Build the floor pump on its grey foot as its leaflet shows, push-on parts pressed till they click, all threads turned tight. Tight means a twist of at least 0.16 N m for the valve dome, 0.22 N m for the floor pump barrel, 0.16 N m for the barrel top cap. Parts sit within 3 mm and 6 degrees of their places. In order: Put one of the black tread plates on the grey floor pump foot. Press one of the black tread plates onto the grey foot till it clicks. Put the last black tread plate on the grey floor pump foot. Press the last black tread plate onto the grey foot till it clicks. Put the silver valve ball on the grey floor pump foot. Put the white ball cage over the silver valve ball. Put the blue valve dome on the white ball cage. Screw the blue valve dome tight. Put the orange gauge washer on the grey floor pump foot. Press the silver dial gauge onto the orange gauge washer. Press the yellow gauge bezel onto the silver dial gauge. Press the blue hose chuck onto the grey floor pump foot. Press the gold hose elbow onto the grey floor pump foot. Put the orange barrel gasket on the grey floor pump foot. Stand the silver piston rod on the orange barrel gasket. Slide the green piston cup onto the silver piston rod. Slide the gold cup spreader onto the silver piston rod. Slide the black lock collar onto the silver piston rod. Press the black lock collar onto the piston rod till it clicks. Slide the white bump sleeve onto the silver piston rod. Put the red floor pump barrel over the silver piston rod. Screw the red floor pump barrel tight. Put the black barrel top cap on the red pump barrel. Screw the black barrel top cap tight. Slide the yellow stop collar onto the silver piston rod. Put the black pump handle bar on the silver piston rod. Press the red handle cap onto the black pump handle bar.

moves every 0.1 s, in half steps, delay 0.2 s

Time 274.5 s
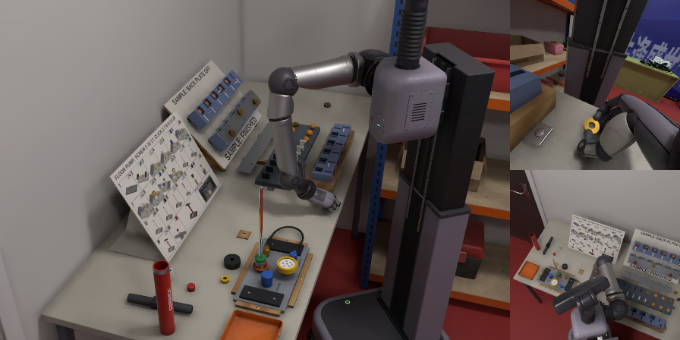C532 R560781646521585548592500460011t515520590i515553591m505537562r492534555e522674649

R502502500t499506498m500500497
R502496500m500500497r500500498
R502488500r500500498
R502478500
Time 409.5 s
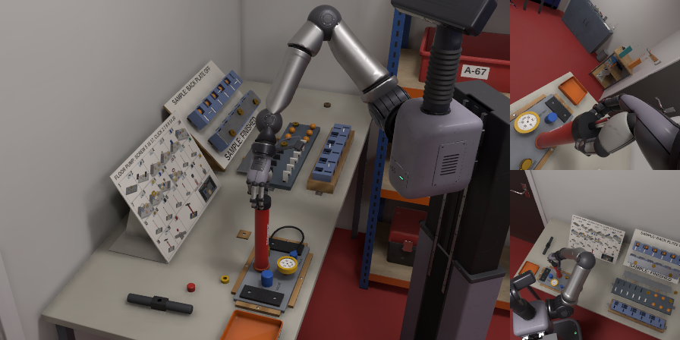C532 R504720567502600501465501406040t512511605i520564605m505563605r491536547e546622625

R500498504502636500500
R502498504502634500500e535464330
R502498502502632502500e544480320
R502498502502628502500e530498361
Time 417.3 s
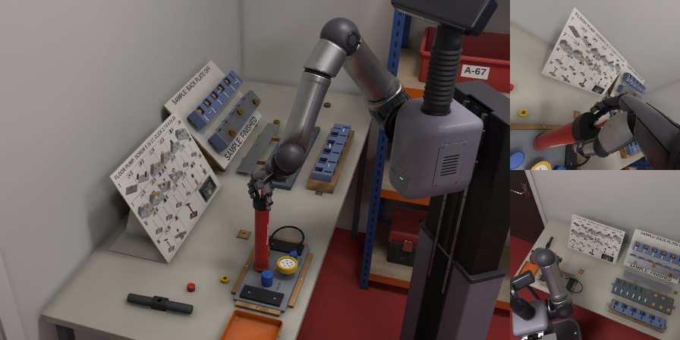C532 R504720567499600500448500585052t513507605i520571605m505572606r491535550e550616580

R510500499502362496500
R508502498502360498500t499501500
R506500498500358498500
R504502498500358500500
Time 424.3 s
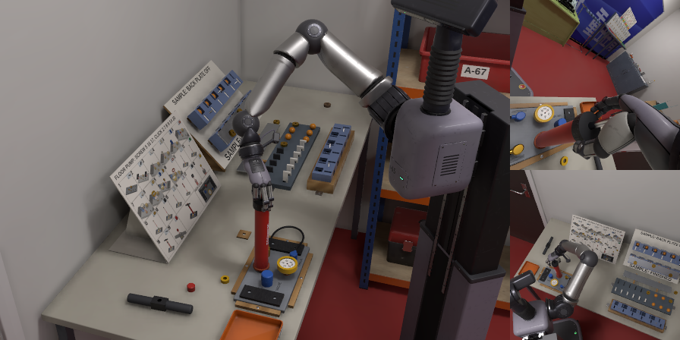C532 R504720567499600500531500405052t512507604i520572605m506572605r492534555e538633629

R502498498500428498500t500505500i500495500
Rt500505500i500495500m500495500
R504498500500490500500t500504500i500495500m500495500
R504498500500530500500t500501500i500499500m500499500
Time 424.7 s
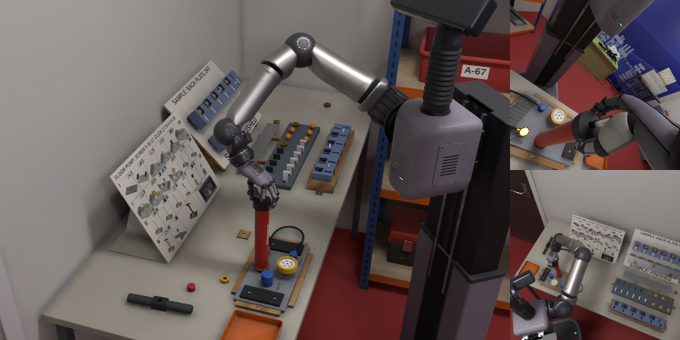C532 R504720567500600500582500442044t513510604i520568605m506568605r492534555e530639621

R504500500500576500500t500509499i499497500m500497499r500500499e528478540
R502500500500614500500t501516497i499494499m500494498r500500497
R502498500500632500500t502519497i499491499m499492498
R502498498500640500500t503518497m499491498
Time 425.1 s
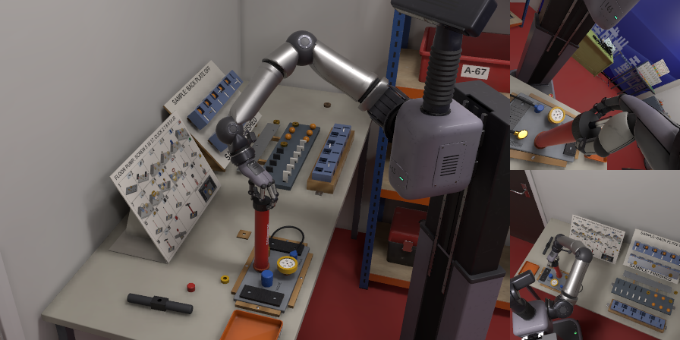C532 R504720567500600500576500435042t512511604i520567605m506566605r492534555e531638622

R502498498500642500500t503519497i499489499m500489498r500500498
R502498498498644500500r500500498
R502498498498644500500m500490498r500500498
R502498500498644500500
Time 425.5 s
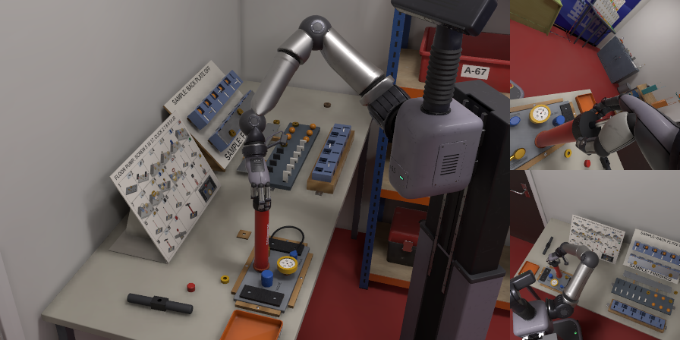C532 R504720567500600501503501400040t512513604i520565605m505565605r492534552e540631630

R502498500500644500500t504520496i499492498m500492498r500500498
R502498500502644502500e527432375
R502498500502644502500
R502498502502642502500t505520496r500501499
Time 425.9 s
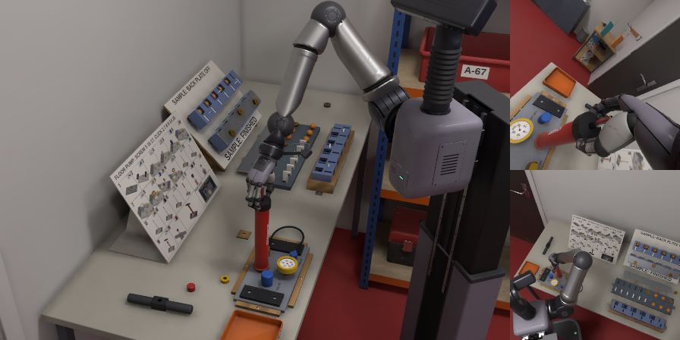C532 R504720567501600499438500421040t511512604i520564606m505565605r492534550e547619622

R504500500502640502500
R502498500502634502500e544486322
R502498498502630502500r500501499e523506371
R500498498502630502500
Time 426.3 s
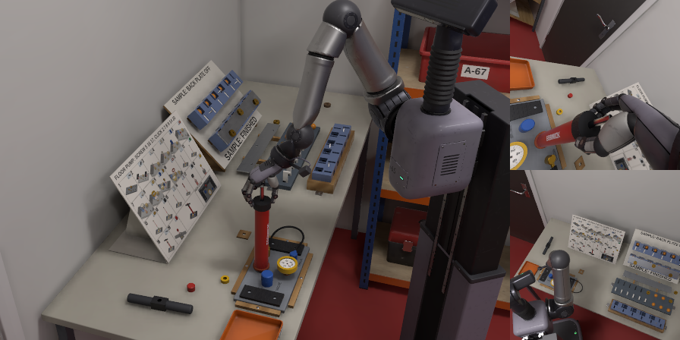C532 R504720567501600500400501498040t513513604i520565605m506565605r492535548e552611597

R502500496500632500500
R504500496500636498500
R504502494498640498500
R506500494500626498500
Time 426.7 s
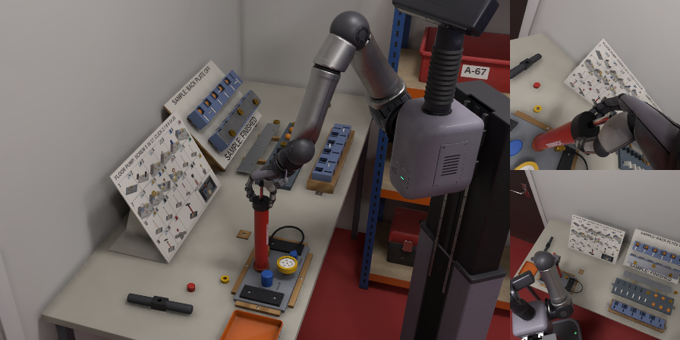C532 R504720568499600500418499557040t514512604i520565605m506564605r492535547e553613580

R504500496500586498500
R502500496
Rt501521496r499501499
hold
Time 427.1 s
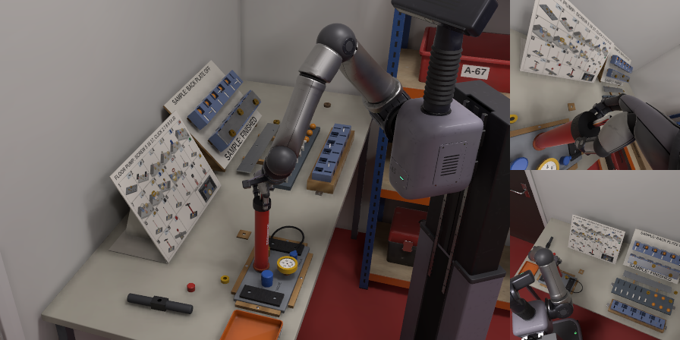C532 R505720567500600500476499597040t513512604i520565605m505564605r492535547e546619578

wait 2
R502498498500502500500t501512499i499495500m500495499
Rt500502500i500499500m500499500
R502498498500498500500t500499500i500501500m500501500
R502498498500486500500t500497500i500502500m500502500
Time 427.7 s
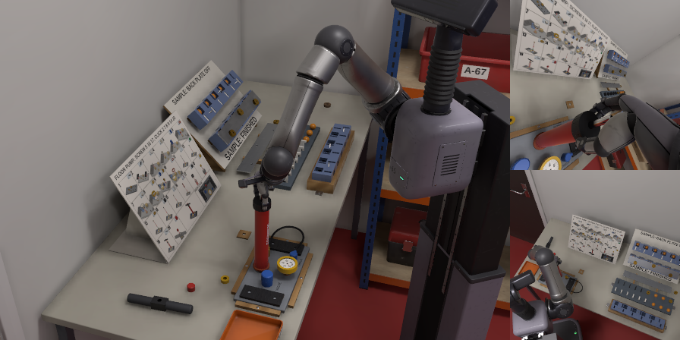C532 R505721567500600500480500598040t513512604i520565605m505565605r491536546e545620577

R500498498500448500500t500497500i500503500m500503500e522482503
R500498500500408500500t500495500i500505500m500505500r500499501
R500498500500380500500t500497500i500504500r501498505
R502498500500366500500i499502500r501498506e553458515
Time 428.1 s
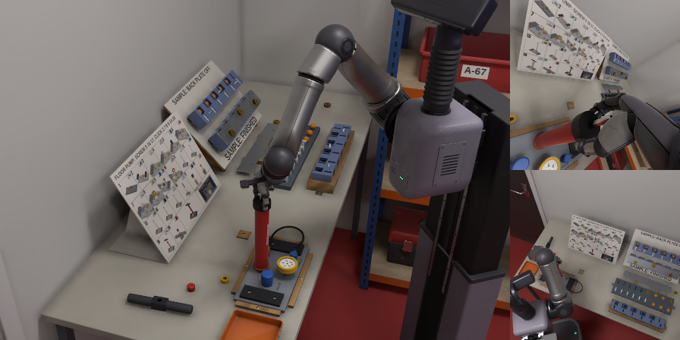C532 R505720567500600500476500597045t513510605i521568605m505567605r491536546e546619578

R504500498500364500500r500498505
R508500498502366498500r500499504e525472549
R510500499502366496500r500500503e488486611
R508500498500364496500e467502658
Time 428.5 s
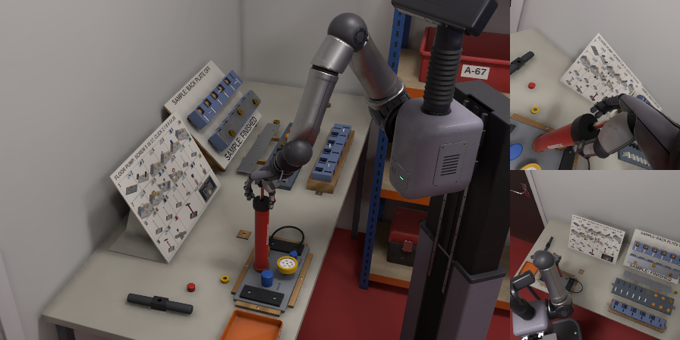C532 R503720567498600500417499556052t513506605i520572605m505572605r492534552e554613580

R504500498498360498500
R504500498498358500500
R504500498500358502500
R502500498500358504500
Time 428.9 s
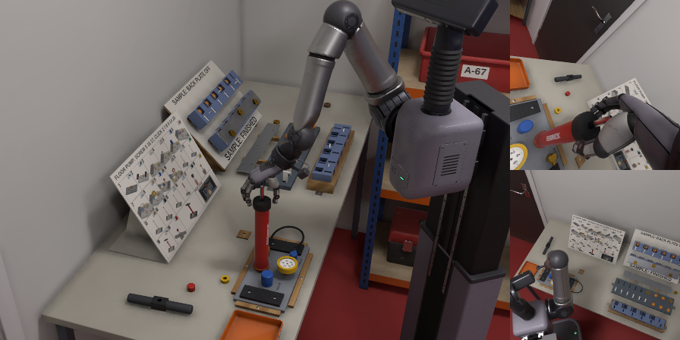C532 R504720567501600500400501495052t513506605i520572605m505572605r492534555e551612600

R502500502500358502500
R500500504500358502500
R500500506500360502500e461574562
R500500504500360500500
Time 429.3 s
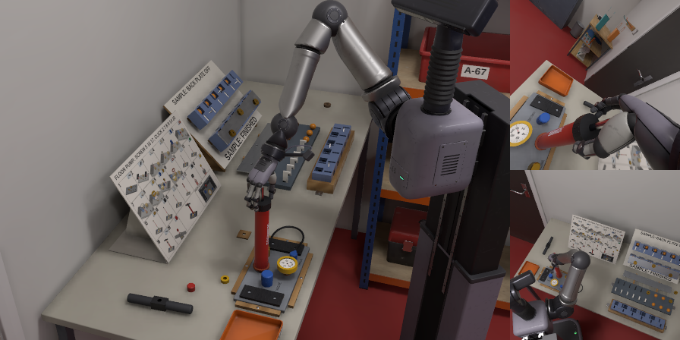C532 R505720566500600500440500420052t513506605i520572605m505572605r492534555e547620622

R500500502500360500500
R500500502500358500500
R502498502500358500500
R502498500500362498500t500502500i500497500m500497500
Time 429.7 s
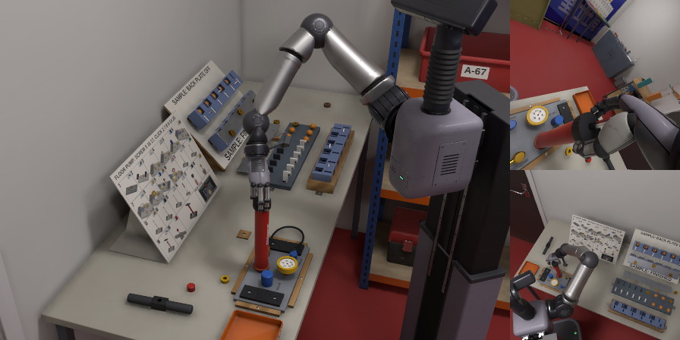C532 R505720567500600500504500400052t513506605i520572605m505572605r492534555e540631630

R502498498500392498500t500505500i500495500m500495500
R502498498500434498500i500495500m500495500
R504498498t500505500i500495500m500495500
R504498500500494500500t500504500i501500500m500495500
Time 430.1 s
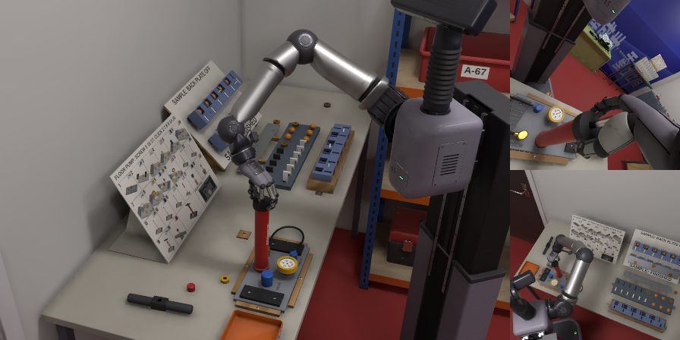C532 R504721567499600500577501436048t513508605i520569605m505569605r492534555e531638622

R504498500500534500500t500501500i500499500m500499500
R502498500500580500500t501511499i499495500m500495499r500500499
R502498500500616500500t502520496i499490499m500491497r500500497e547468559
R502498500500634500500t503525494i499488498m500488496
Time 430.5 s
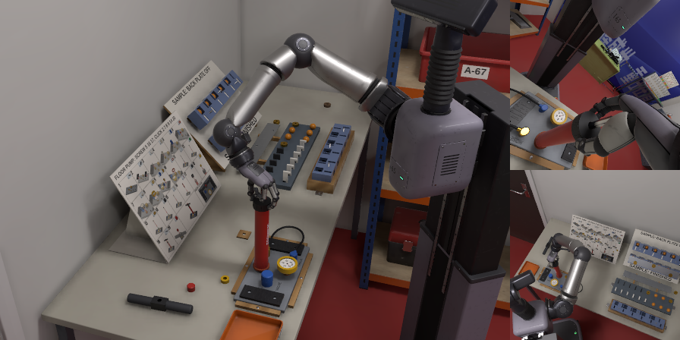C532 R504721567500600500582500443043t512511605i520567605m505566606r492534555e530639620

R504498498500640500500t503523495
R504498498498642500500t503524494i499486497m499486496r500500498
R504498498498644500500r500500498
R502498498498644500500t503525494i498487498r500500498
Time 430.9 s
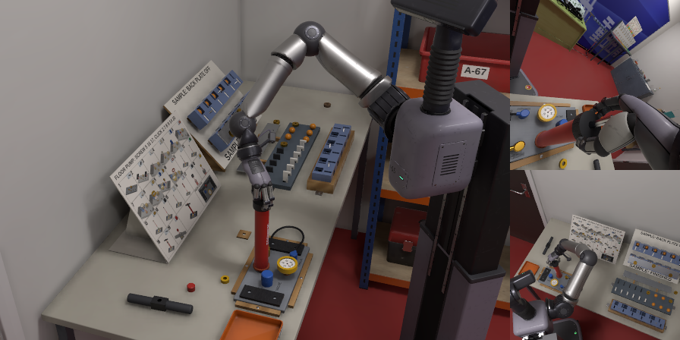C532 R504721567499600501530501405039t512513604i520566605m506566605r492534552e538633629

R502498498500644500500
R502498500500644500500t504526494i498489498m500488497r500500498
R502498500502646502500e527434377
R502498502502646502500
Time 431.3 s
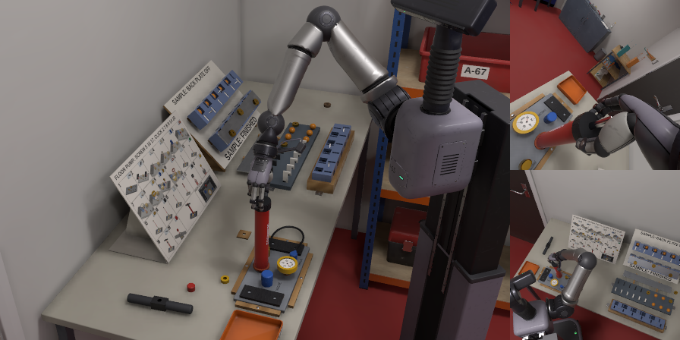C532 R504721567500600500463500407039t511512604i520564605m504564605r492534550e546622626

R502498502502644502500t505526494r500501499
R502498502502640502500
R502498500502636504500e537488334
R502498500502634504500e517506379
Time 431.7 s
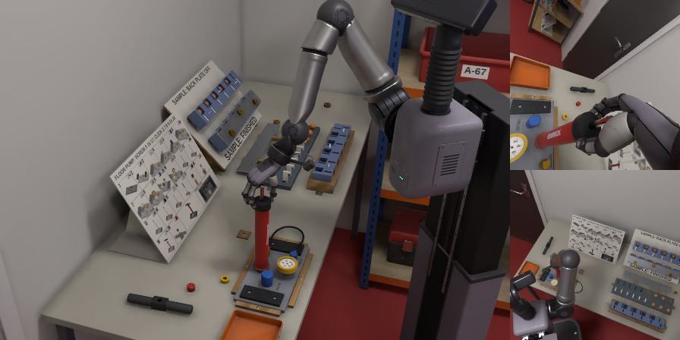C532 R504721567501600499404501471039t511512604i520565605m504564605r492534548e550613605

R502498500502634502500r500501499
R502500498500638500500
R504500498500640498500
R506500496500642498500
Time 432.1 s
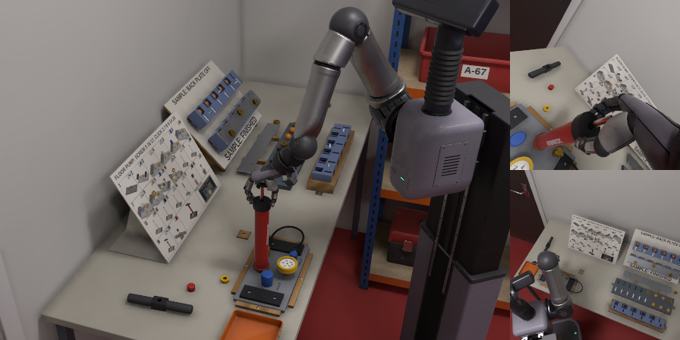C532 R504721567499600500410499543039t513512605i520564605m504564605r492535548e553612584

R506500496500620498500
R506500498500578498500
R506500498500540498500
Rt510526494
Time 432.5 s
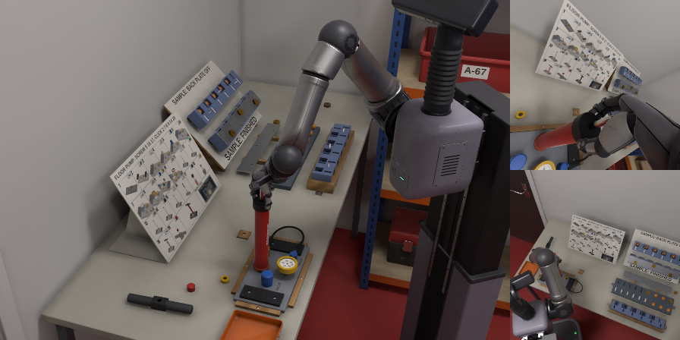C532 R504721567499600500463500593039t509512604i520564605m505564606r492536547e546618579

hold
hold
hold
Rt505513498i499494499m500493498
